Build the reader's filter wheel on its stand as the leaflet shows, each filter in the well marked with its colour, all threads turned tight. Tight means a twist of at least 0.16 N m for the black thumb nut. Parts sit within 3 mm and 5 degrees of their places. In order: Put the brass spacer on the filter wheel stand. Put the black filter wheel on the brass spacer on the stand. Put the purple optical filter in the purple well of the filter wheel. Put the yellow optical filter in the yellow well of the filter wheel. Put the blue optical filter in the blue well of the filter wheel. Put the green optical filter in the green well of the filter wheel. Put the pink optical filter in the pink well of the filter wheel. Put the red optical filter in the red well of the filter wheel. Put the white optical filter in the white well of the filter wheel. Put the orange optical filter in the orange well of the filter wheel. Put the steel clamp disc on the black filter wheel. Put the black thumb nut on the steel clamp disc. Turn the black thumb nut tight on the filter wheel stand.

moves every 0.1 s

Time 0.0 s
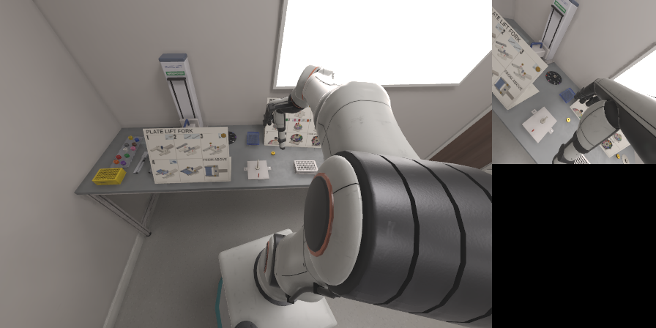C550 R530614388500600500471500596137t521485675i530648677m506649678r482650673l460647646e524532258

hold
Ri499500500m500498500
Ri497500500m500473498r500485502l500497502
Ri494500500m501437479r501441491l502469509
Ri493500499m502422446r502416458l509424494
Rm503443438r503428424l511413455
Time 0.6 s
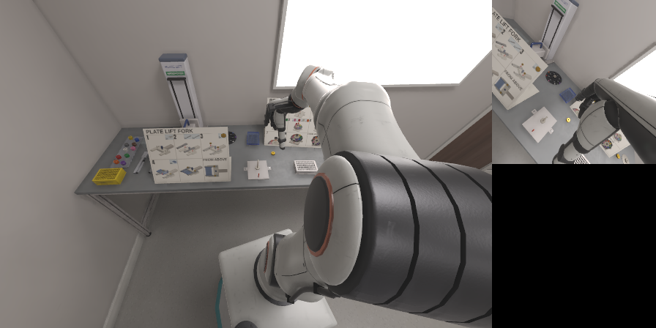C550 R530614388500600500471500596111t521484675i524647677m507586656r483591662l463611655e524532258

Rm502475455r501466433l506444432
Rm501495482r501493463l502483450
R500500500m500498491r501500491l501500480
Ri499501500m500500494r501500497l501501494
R505500501t500506501i499496500l501501495
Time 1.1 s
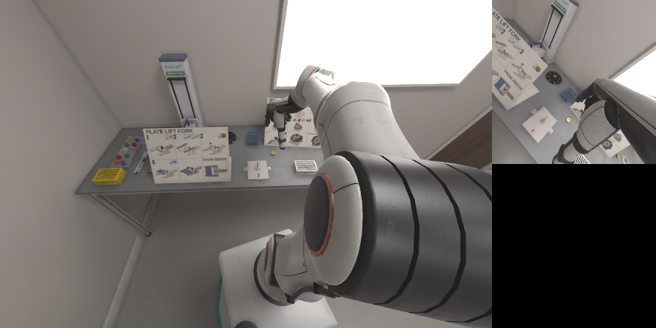C550 R530614389500600500470500596097t521484675i522644678m508562607r486557594l470555587e524532258

R512499504t500511501i500490500
R520500507500503500500t500513501i500488500
R528502510500506500500t500513500i500489500
R537504513500510500500t500513500i500488500
R544507516500513500500t500513500i500488500
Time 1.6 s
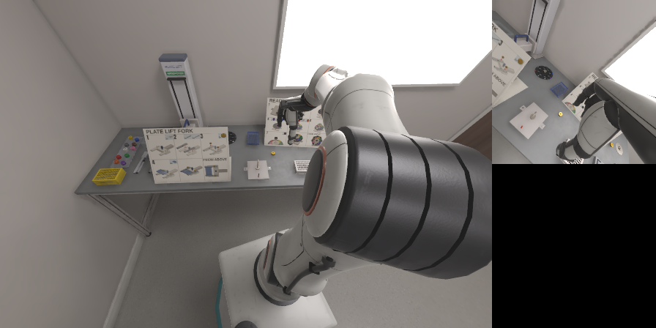C550 R545616394499600500482500598067t522505676i521624678m509562606r486557594l470555585e525532264

R547511517500515499500t500513500i500489500
R547515517500516499500t500512500i500488500
R547517517501515499500t500511500i500488500
R547519517501515498500t500510500i500488500
R546519516501514498500t500510500i500488500
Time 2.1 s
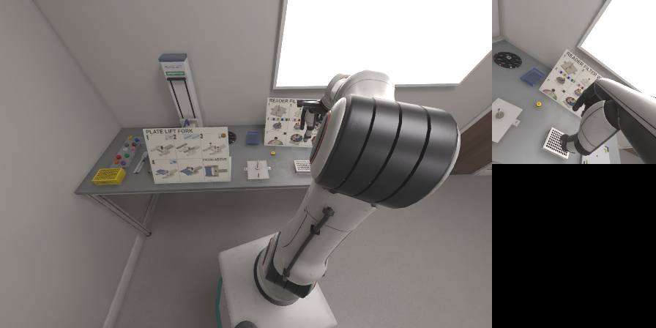C550 R571625403499600499510501599041t522522677i522606678m509562606r486557594l470555585e531532278

R545520516501513498500t500509500i500488500
R545521516501513498500t500510500i500494500
R545521516501513498500t500510500i500495500
R546521517501514498500t500502500i500494499m500500499l500500499
R545521517501514498500t500510498i501484497m500500496r500501497l500501497
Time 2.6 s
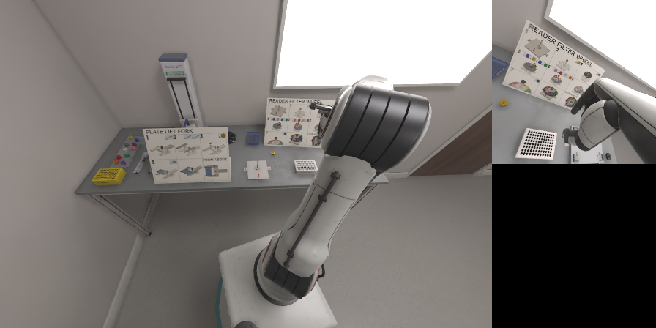C550 R596637412498600499535501594023t522534677i522595678m509562605r486557594l470555585e540537294

R545522516501513498500t500502500i499500500m500501500r500501500l501500500
R545522516501513498500t500507499i500496499m500500499r500500499l501500499
R544522516501513498500t500498501i499508501m500500503r500500502l501500502
R544522516501513498500l500500501
R545522516501513498500r500500501l500500501
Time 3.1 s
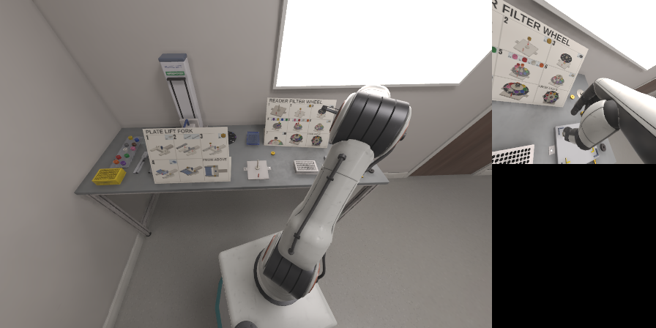C550 R621650421498600499557502582020t522537676i522595678m509562606r486557594l470556585e553547309

R545522516501513498500
R544521516501513498500
R545521516501514497500
R545520517501514497500
R545518517501514498500
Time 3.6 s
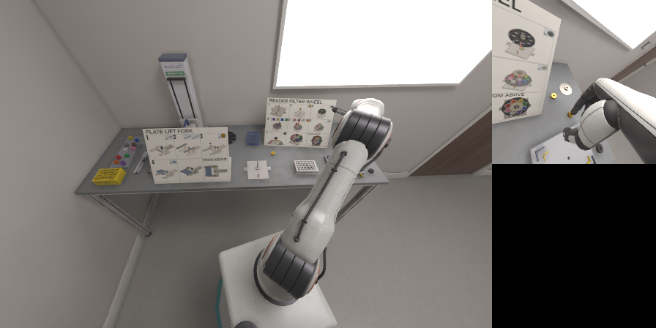C550 R646662430498600499576502566021t522537677i522595678m509562606r486557594l470556585e566564323

R544518516501513498500
R540519515501511497500
R533522513501510497500
R524525509501507498500
R515525506501505498500
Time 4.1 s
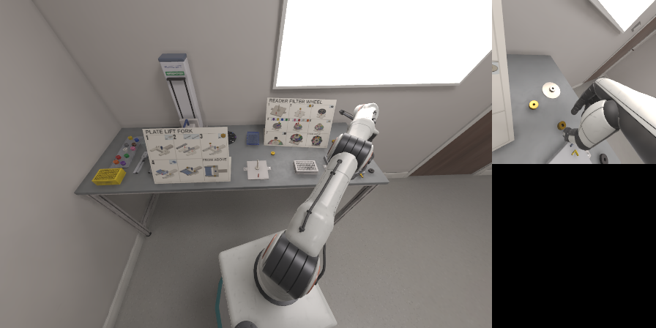C550 R665675436498600499586502551021t522537677i522596678m509562606r486557594l470556585e576590334

R508524503
R503519502
R501513500
R499506500
hold
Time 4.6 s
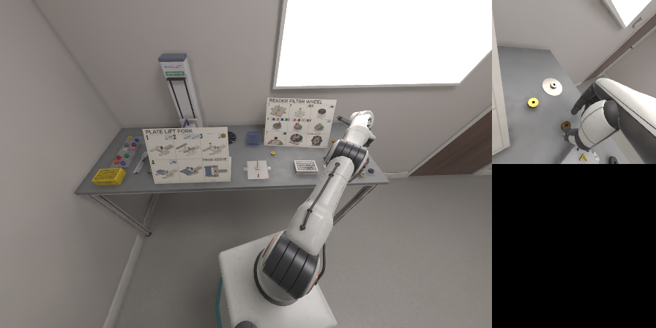C550 R666684437500600500587500550021t522537677i522596678m509562606r486557594l470556585e578598336

R499499499
hold
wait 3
R499497498
hold
hold
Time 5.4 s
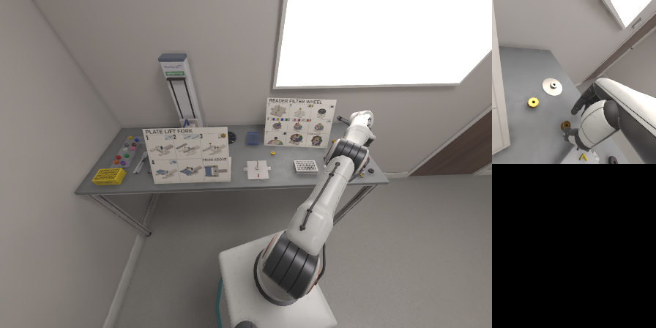C550 R666683437500600500587500550021t522537677i522596678m509562606r486557594l470556585e577597335

hold
R499499498
R498499497
R498500495
R498502495500501500500
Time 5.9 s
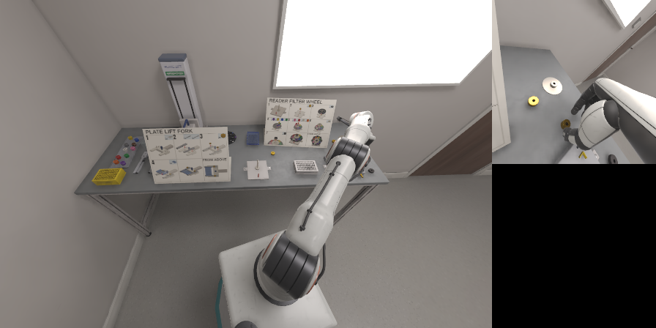C550 R665684436500600500587500550021t522537677i522596678m509562606r486557594l470556585e577595335

R498504497
R498505498
R499505498
R499504498
R499503499
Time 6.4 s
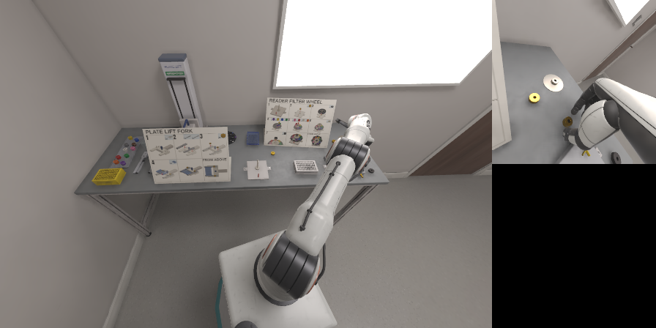C550 R665687435500600500587500549021t522537677i522596678m509562606r486557594l470556585e577595335

R500504499
R500503499
R499502499
R499501499
R499501499
R499502499
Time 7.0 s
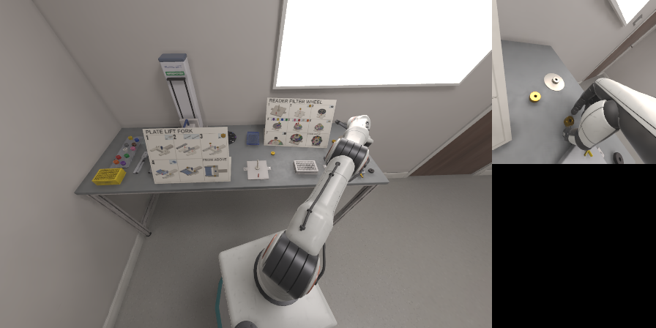C550 R665688435500600500587500549021t521536677i522595678m509562606r486557594l470556585e577596335

R499499499
Ri499501501
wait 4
R498499499i500502500
R497498499
hold
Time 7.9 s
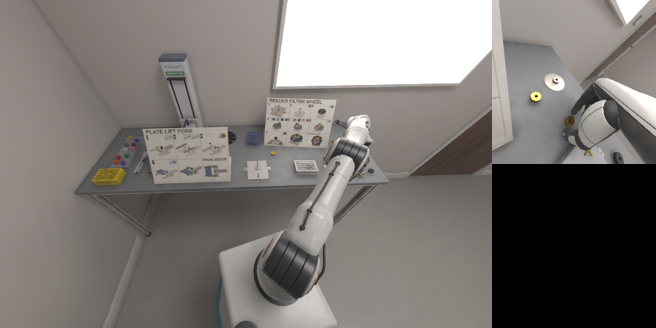C550 R665688435500600500587500549022t522536677i522597678m509562606r486557594l470556585e577596335

hold
Ri500499500
hold
Rt500503500i500496500
Rt500505500i500494500
Ri500494500
Rt500504500i500494500
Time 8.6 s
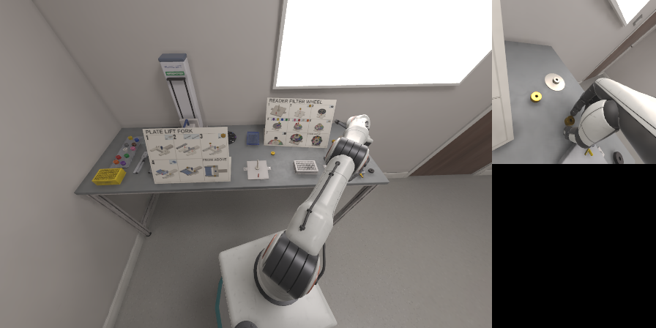C550 R664688435500600500587500549014t522541677i522591679m509562606r486557594l470556585e577596335

Rt500504500i500494500
Rt499504500i500493500
Rt499504500i500493500
Rt500501500i500497499
Rt501507498i501493497m500500498r500500499l500500499
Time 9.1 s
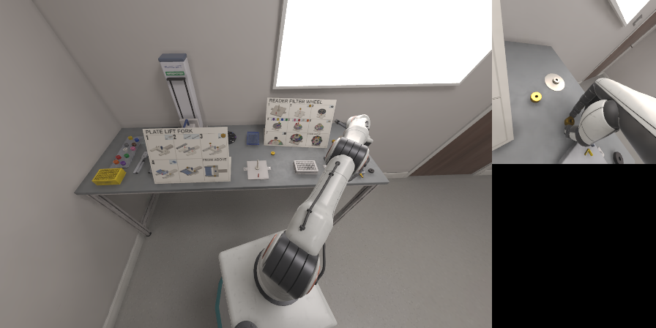C550 R664688435500600500587500549009t521543677i522585679m509562606r486557594l470556585e577596335

Rt502513496i502487495m500499495r500500496l501500496
Rt502517495i503484495
Rm500500495r500500496l501501496
Rm500500495r500500496l501501496
Rr500500496
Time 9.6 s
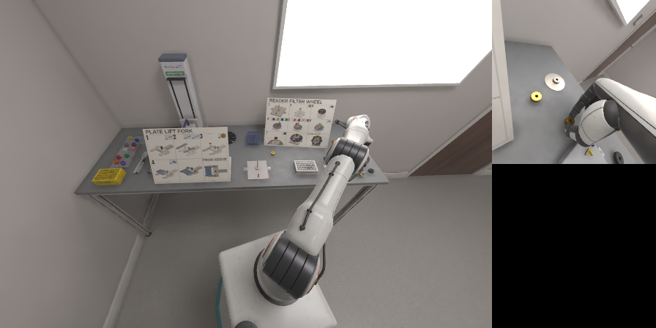C550 R664688435500600500587500549007t521545676i523584678m509562598r486557588l470557579e577596335

Rm500500496r500501496l501501497
Rm500500496r500501496l500501497
R499494499
R499489499m500500496r499501496l500501497
R498483498t503516496m500500496l500501497
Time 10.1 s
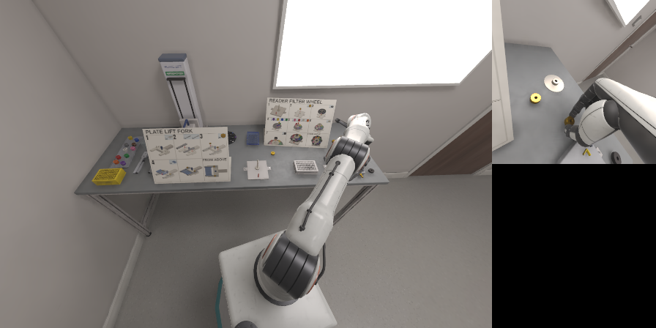C550 R664686435500600500587500549007t521545676i523584678m509562593r486558582l470558575e577595335

R495479497
R487477496m500501497r500502498l500501498
R477477494500499500500
R466479492
R458481489m500501499r499502499
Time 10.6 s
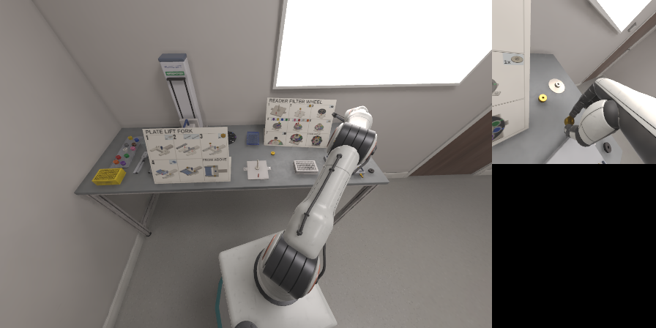C550 R652675433500600501587499550007t521545676i523584678m509563589r486560580l469559572e571579332

R453483488500499500500
R451484487
R450486487499499501500
R450486487
R450487488498499501500
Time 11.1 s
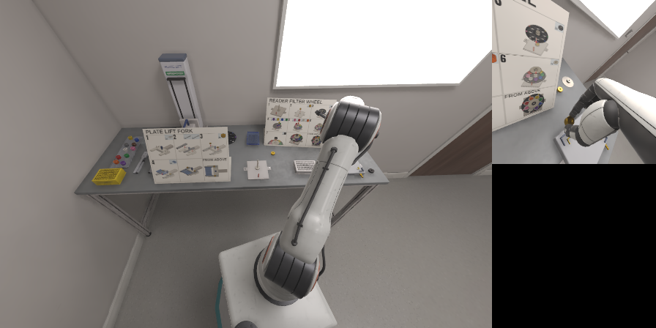C550 R626667427501600502586498551008t521545676i523584678m509564589r485561579l469559572e556558323

R450487488
R450487488499499501500
R450488487499498501500
R450489487
R450489488t504516496
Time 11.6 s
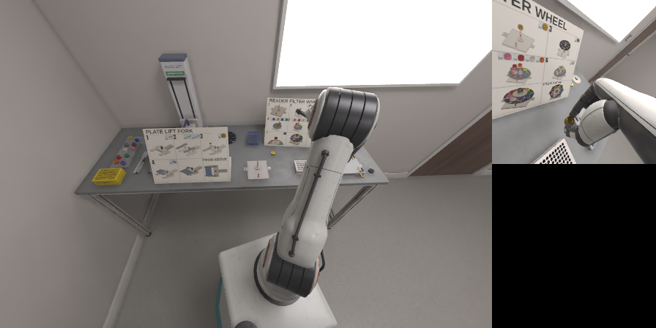C550 R598660421501600501585498553008t521545676i523584678m509564589r485561579l469559572e543546314

R449489488499499501500
R449490488
R450491488499499502500
R450492488499498502500
R449492488
